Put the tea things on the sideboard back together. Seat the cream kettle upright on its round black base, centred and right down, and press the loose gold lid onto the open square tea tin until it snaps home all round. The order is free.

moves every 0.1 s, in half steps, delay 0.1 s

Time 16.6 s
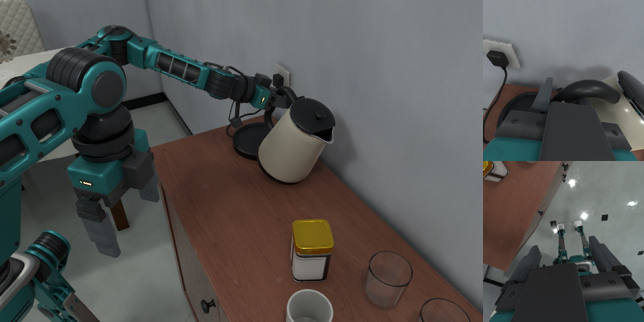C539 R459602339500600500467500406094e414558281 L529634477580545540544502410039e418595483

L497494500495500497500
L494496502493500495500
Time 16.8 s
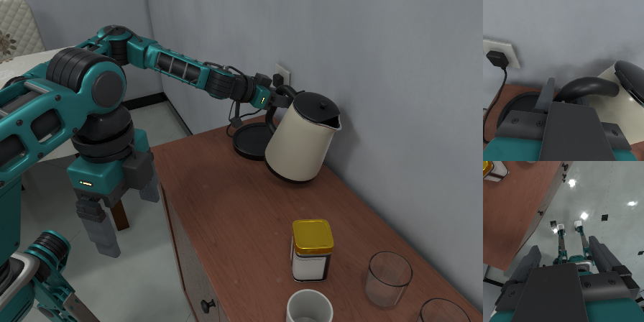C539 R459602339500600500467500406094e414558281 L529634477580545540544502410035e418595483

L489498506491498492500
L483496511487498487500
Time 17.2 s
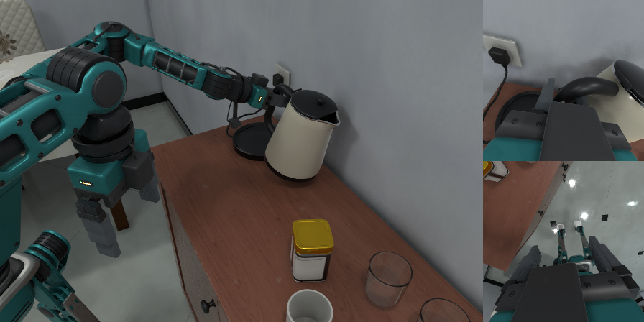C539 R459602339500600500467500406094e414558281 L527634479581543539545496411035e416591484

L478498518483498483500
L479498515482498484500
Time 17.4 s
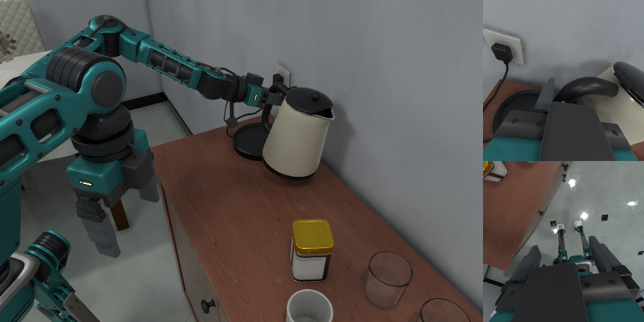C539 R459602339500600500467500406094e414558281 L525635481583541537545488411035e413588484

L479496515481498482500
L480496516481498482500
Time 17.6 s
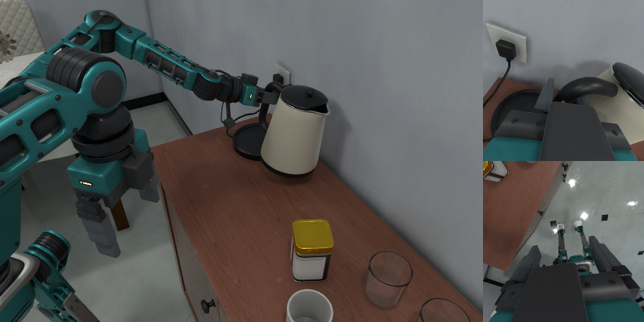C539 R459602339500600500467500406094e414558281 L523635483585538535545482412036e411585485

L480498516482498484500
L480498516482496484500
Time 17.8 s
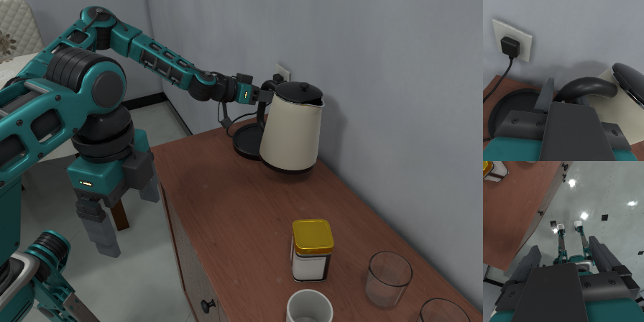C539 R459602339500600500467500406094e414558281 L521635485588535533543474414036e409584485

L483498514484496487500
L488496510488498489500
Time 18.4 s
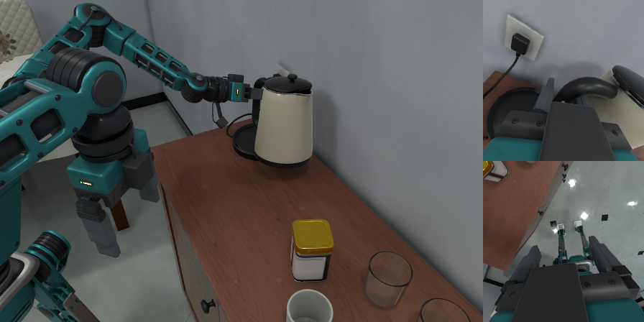C539 R459602339500600500467500406094e414558281 L517636488590529532541463417036e405582486

L493494511496498495500
L486494524499498496500
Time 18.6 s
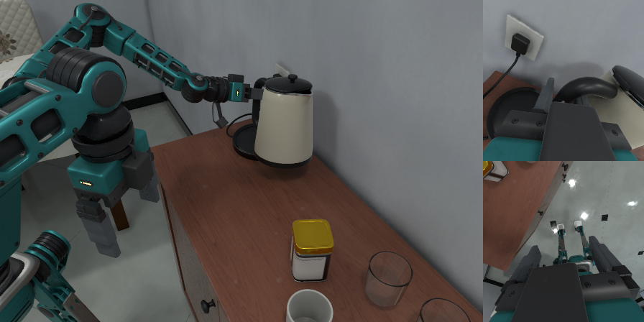C539 R459602339500600500467500406094e414558281 L517636488590529532541463417036e405582486

L477490542502498496500
L470490555503498495500
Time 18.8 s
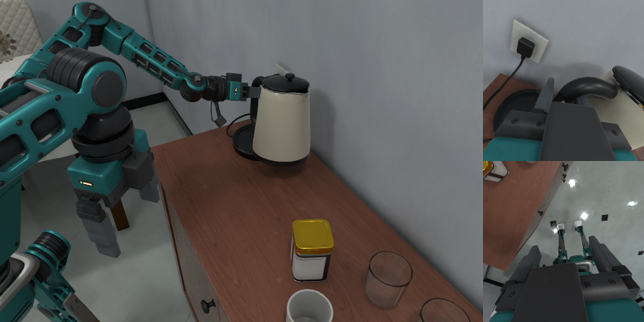C539 R459602339500600500467500406094e414558281 L515636492590528533542464416036e404582486

L466490563505496493500
L466490563503496495500
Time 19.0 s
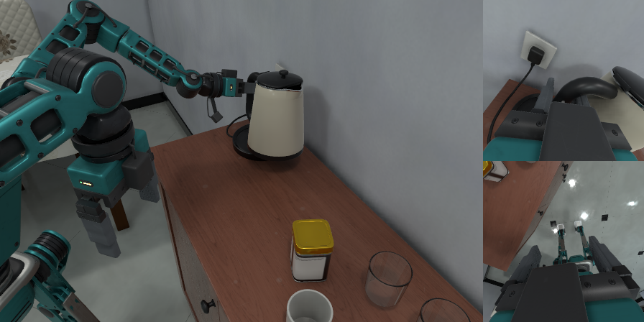C539 R459602339500600500467500406094e414558281 L511635501590525535542468415036e400580486

L467490565503498495500
L465492564505498493500e464514506
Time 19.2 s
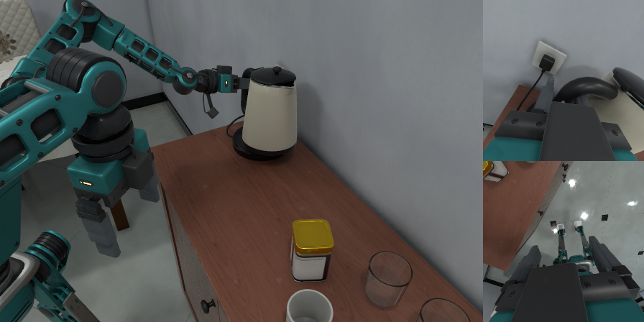C539 R459602339500600500467500406094e414558281 L508634506590524536542469415036e399579486

L468502559503496495500e461532509
L473510550502496496500e469534507
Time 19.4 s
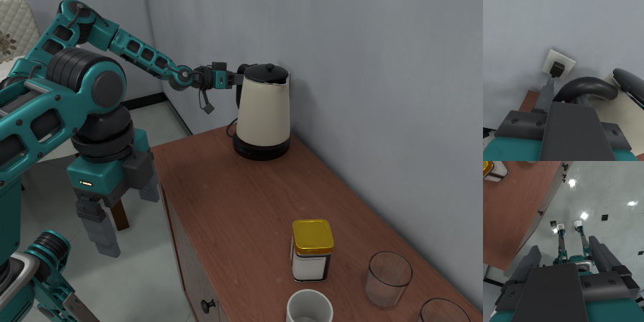C539 R459602339500600500467500406094e414558281 L504634514590521538543472414036e395580487

L484514531e481530505
L491510515e490522503
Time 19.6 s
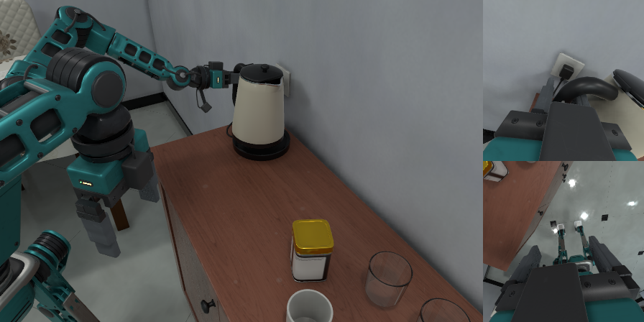C539 R459602339500600500467500406094e414558281 L501637519590520539544475414036e391586488

L497504503
hold
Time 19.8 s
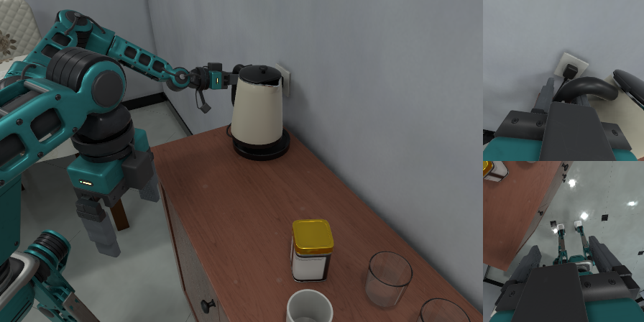C539 R459602339500600500467500406094e414558281 L501638520590520539544474414036e391587488

hold
hold
L506494501
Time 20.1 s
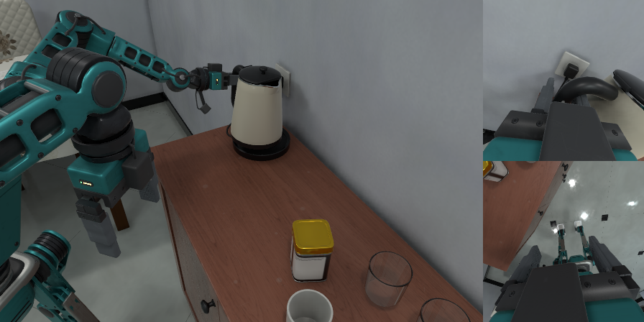C539 R459602339500600500467500406094e414558281 L501638520590520540544474414036e391587488

L512496506e504516502
L518500509e507522502
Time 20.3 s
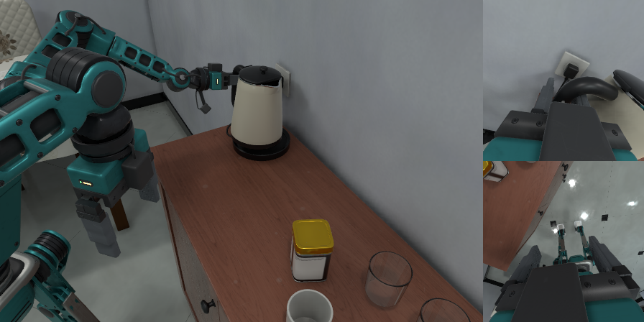C539 R459602339500600500467500406094e414558281 L502638520590520539544474414036e392587488

L515502509e508518501
L508506504e506514501
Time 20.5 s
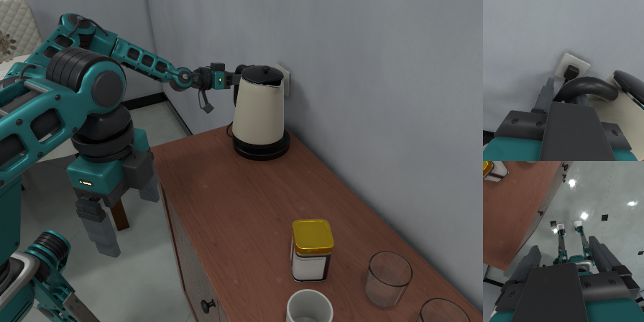C539 R459602339500600500467500406094e414559281 L504639522590520539544474414036e393590488

L503508500e498516501
L499508498e498514501
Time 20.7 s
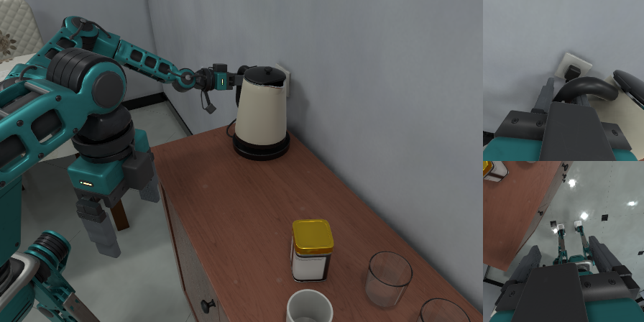C539 R459602339500600500467500406094e414559281 L505640522590520539544474414036e394591488

L497508497e496512501
L496506495498500494500e494518502
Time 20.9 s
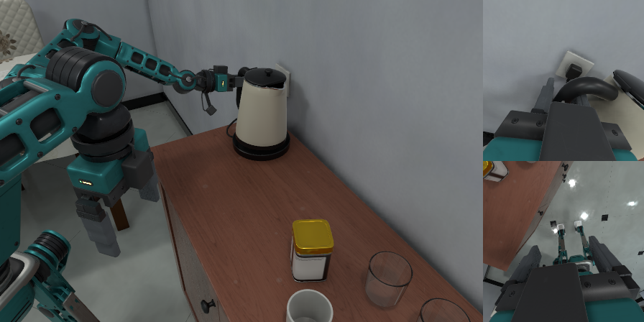C539 R459602339500600500467500406094e414558281 L505642523590520540544474414036e394593488

L492504493500500490500e493520503
Re500502500 L489506496500500490500e492518499
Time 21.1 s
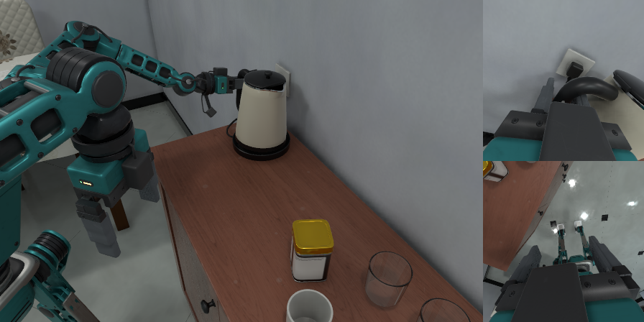C539 R459602339500600500467500406094e414558281 L505643522590518540543474414036e394594488

L491508495501500492500e494516499
Le497510500
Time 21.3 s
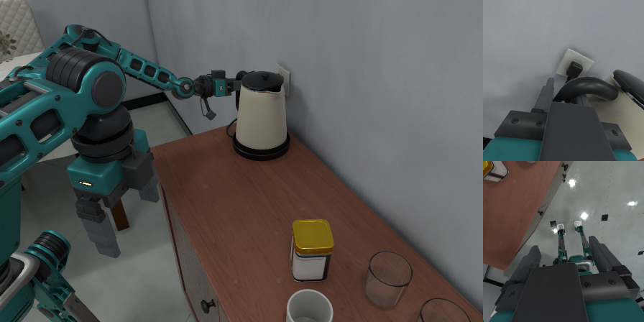C539 R459602339500600500467500406094e414558281 L504643522591514540542474413036e393596488

hold
hold
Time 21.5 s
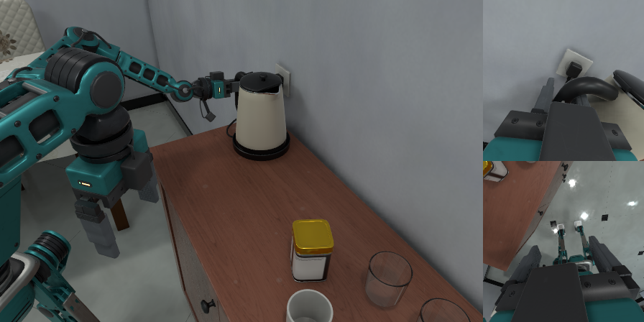C539 R459602339500600500467500406094e414559281 L503643522591512540542474413036e392597488

hold
L500506497497500500516
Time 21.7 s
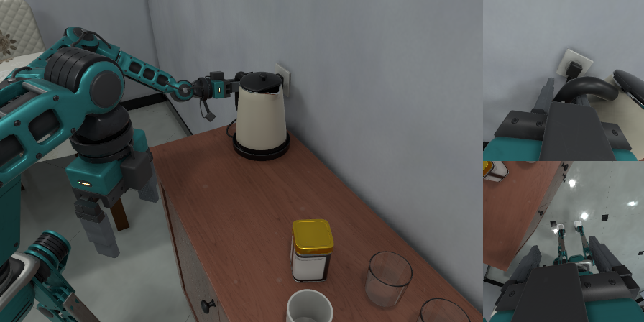C539 R459602339500600500467500406094e414559281 L503644522591512540542474413036e392597488

hold
hold
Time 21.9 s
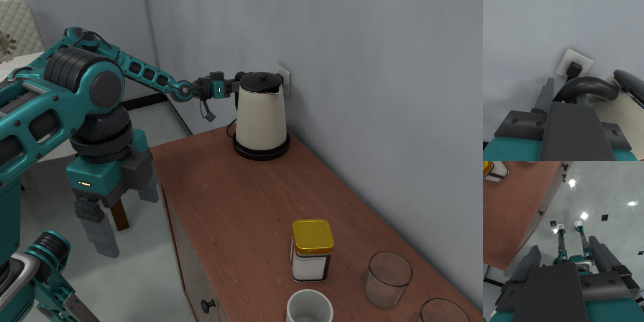C539 R459602339500600500467500406094e414559281 L503644521591512540542474413041e392597488

hold
L498500501
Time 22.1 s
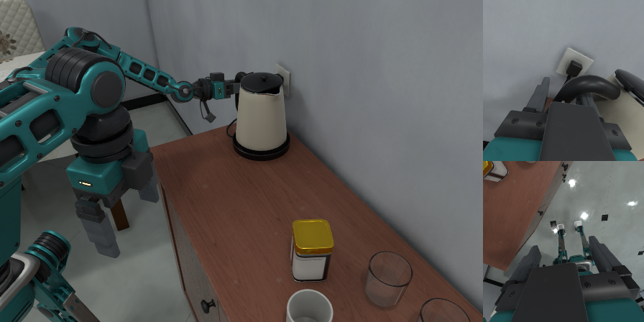C539 R459602339500600500467500406094e414559281 L503644521591512540542473413052e393597488

hold
L494500499
L487498493
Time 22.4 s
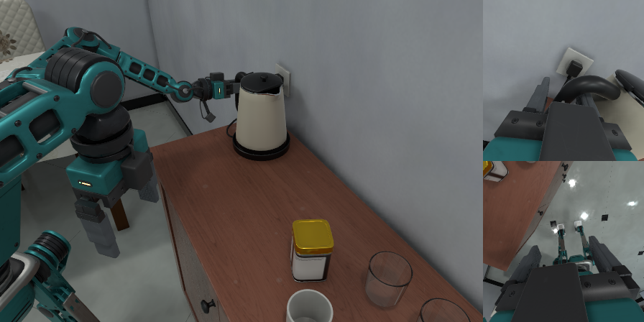C539 R459602339500600500467500406094e414559281 L503644521591512540542473413052e392597488

L472498487
L452498479
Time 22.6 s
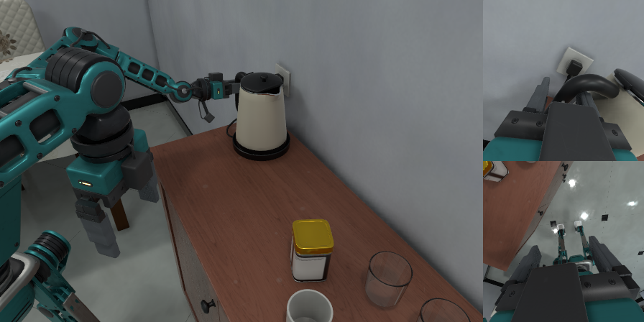C539 R459602339500600500467500406094e414559281 L502644521591512540542473413052e391597488

L436494472
L427490467
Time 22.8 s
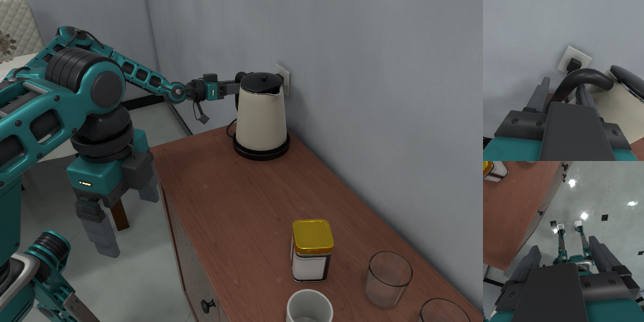C539 R459602339500600500467500406094e414559281 L495644518591512540542473413052e382596488

L423490465
L424490466
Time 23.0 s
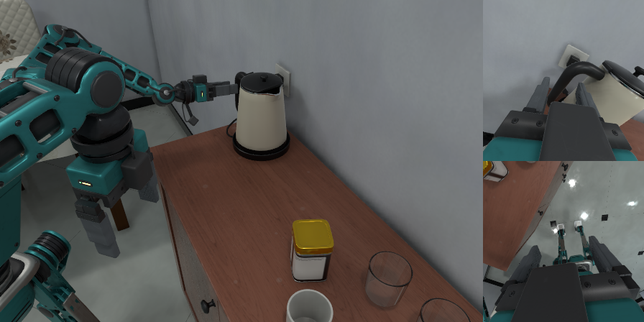C539 R459602339500600500467500406094e414559281 L488643515591512540542473413052e378595487

L437492473
L459494481
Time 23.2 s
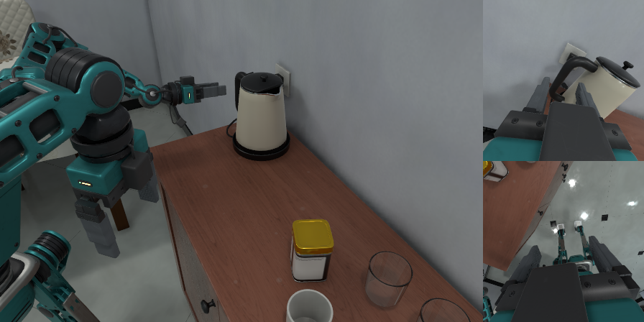C539 R459602339500600500467500406094e414559281 L478642510591512540542473413052e367592485

L478498489
L492500496
